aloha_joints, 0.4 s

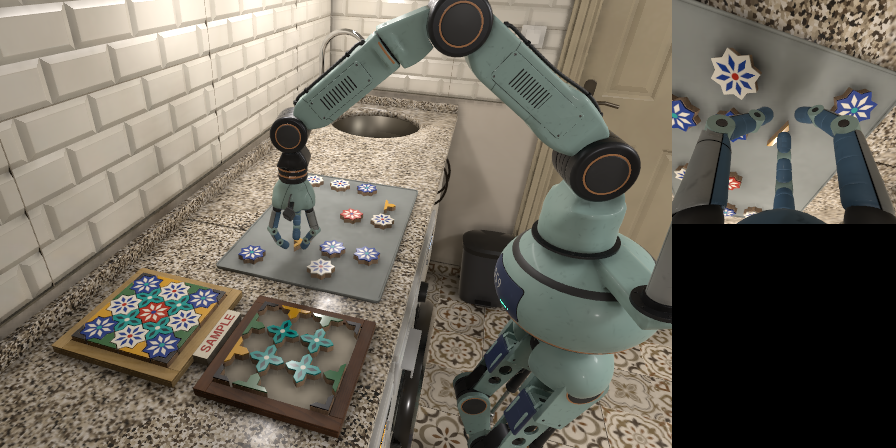R joints 5 41 87 1 48 26, 562 -44 54, -1 0 -100, 86 -52 -1, 29, tips 0 -23 147, 20 11 146, -20 12 146. Torso joints 316. Base. Camera 485 795 596, -1 -86 -51, -100 0 3
[0.079, 0.716, 1.510, 0.012, 0.846, 0.457, 0.21, 0.000, -0.023, 0.147, 0.020, 0.011, 0.146, -0.020, 0.012, 0.146, 0.316, 0.000, 0.000, 0.000]

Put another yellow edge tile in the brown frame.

[0.168, 0.731, 1.510, 0.010, 0.831, 0.519, 0.21, 0.000, -0.023, 0.147, 0.020, 0.011, 0.146, -0.019, 0.011, 0.146, 0.316, 0.000, 0.000, 0.000]
